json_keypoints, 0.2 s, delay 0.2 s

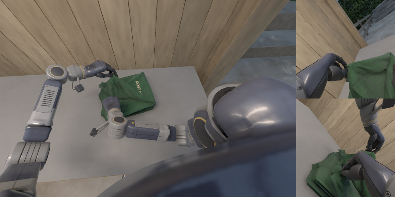R 452 10 124, 41 -10 -91, 91 6 41, 0, tips 14 42 125, 21 48 125, 3 49 126, -13 47 122, -28 49 110. L 570 -58 230, 9 -49 -87, -15 85 -50, 0, tips 16 -56 120, 20 -67 126, 5 -39 120, -13 -51 121, -27 -53 109. Base. Head -28 58. Camera 94 -32 688, 46 -25 -85, -47 -88 0
{"right": {"points": [403.0, 22.0, 233.0, 443.2, 9.3, 120.2, 461.4, 10.5, 128.3], "thumb": [13.7, 42.3, 124.7], "index": [21.0, 48.2, 125.0], "middle": [2.9, 49.1, 126.4], "ring": [-12.9, 46.7, 121.8], "little": [-27.6, 48.8, 109.5]}, "left": {"points": [559.4, 1.2, 333.6, 568.4, -49.1, 224.6, 571.4, -66.2, 234.6], "thumb": [16.0, -55.6, 119.9], "index": [20.3, -66.6, 125.6], "middle": [4.9, -38.7, 119.9], "ring": [-12.8, -51.3, 121.1], "little": [-27.2, -52.7, 108.7]}, "base": [0.0, 0.0, 0.000], "head": [-0.489, 1.014]}

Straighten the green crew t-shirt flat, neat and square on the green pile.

{"right": {"points": [399.5, 20.3, 234.5, 440.2, 8.0, 121.8, 458.6, 9.3, 130.1], "thumb": [20.0, 80.9, 102.8], "index": [18.7, 27.4, 114.6], "middle": [5.3, 37.4, 119.7], "ring": [-12.9, 47.1, 121.8], "little": [-27.5, 48.8, 109.5]}, "left": {"points": [559.5, 1.4, 333.7, 568.5, -48.9, 224.7, 571.4, -66.0, 234.7], "thumb": [19.7, -78.5, 105.1], "index": [20.2, -45.8, 117.7], "middle": [5.5, -38.0, 119.0], "ring": [-12.8, -51.9, 121.1], "little": [-27.1, -52.6, 108.8]}, "base": [0.0, 0.1, 0.000], "head": [-0.488, 1.014]}
